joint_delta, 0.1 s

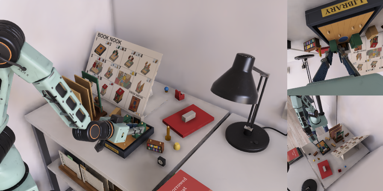R joints 42 17 12 142 121 41 19, 508 -91 68, 81 21 -54, -25 97 0, 21. Torso joints 185. Base. Camera 25 -810 817, 48 67 -57, 80 -60 -3

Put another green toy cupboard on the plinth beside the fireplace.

R500502500500501501498515
